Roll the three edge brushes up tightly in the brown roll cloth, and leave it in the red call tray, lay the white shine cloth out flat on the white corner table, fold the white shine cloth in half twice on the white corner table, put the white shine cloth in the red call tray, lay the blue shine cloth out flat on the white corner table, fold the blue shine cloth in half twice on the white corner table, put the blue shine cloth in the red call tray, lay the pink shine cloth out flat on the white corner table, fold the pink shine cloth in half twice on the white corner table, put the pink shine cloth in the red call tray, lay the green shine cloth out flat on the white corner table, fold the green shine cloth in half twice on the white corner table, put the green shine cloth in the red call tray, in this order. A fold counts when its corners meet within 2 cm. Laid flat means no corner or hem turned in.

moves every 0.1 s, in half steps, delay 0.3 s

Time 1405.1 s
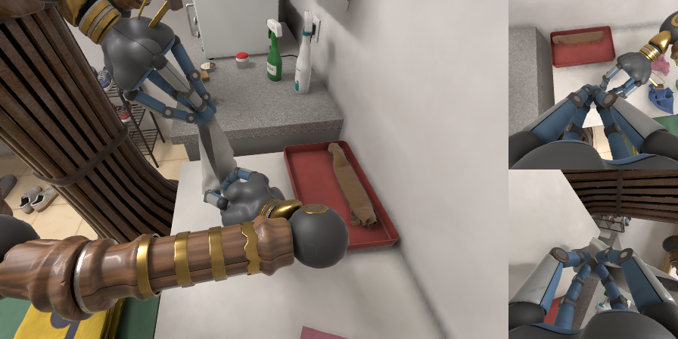C547 R481609329443553563521435573022t500479679i521500679m500520679r480500679e417563275 L475561344561579498554456428000t500507682i511498684m500489682r489499682e480497438

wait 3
R498488502498502500500t500499500i501500500m500501500r499500500e504488502
R500474502498504502500
R502464500498504502500
R500460500498506502500r499500500
R500454500498506502500
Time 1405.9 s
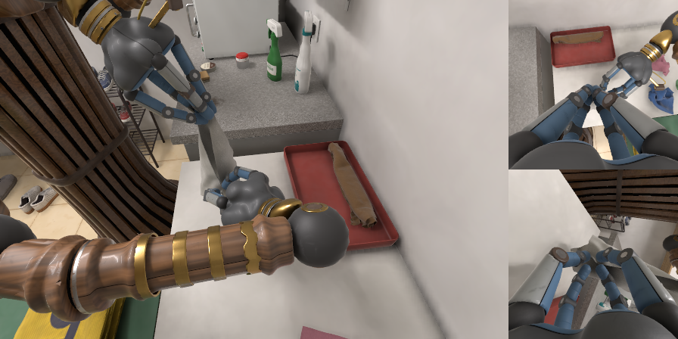C547 R481606329444553564522435573023t500479679i521500679m500521679r479500679e416561274 L475560344561579498554456428000t500507682i511498684m500489682r489499682e480497438

R502452500498506502500e502472498
R502456500498506502500
R498458502
R494462506
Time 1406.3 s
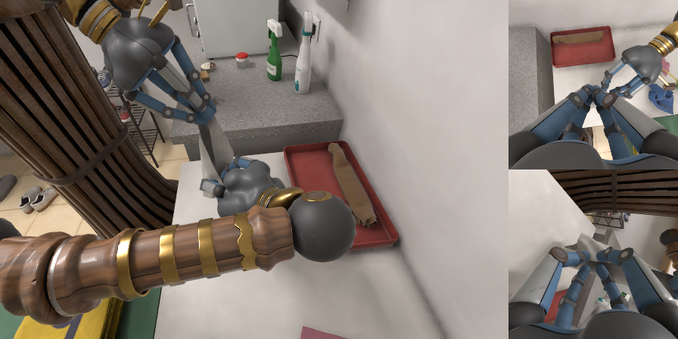C547 R482597328446553565526437573023t500478679i521500679m500521679r478500679e415556272 L475561344561579498554456428000t500507682i511498684m500489682r489499682e480497438

R491464511500500500500
R487470517
R486476521
R484486521e500494498
